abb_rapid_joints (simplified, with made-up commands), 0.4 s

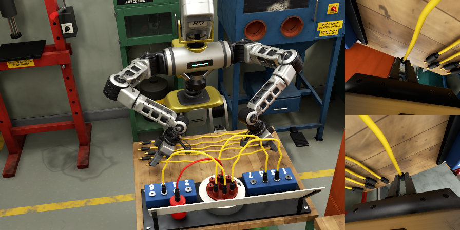R joints 105 35 -123 104 83 -96 -10, 426 -276 43, -3 -57 -82, 97 -21 11, 14. L joints 106 23 -125 95 86 -91 -17, 466 224 45, 6 57 -82, -99 -6 -11, 14. Torso joints 412. Base. Camera 1681 -372 1168, -80 12 -58, 19 98 -6
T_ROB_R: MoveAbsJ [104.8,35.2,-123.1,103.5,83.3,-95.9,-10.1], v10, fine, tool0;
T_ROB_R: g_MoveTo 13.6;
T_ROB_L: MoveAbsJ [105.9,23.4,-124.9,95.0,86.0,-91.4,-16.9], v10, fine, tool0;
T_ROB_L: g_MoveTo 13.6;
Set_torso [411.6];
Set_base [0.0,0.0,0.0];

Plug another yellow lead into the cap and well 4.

T_ROB_R: MoveAbsJ [108.6,47.6,-115.2,104.8,84.4,-84.9,-1.5], v150, fine, tool0;
T_ROB_R: g_MoveTo 0.0;
T_ROB_L: MoveAbsJ [110.1,30.2,-116.7,92.8,91.6,-81.2,-6.5], v200, fine, tool0;
T_ROB_L: g_MoveTo 0.0;
Set_torso [410.6];
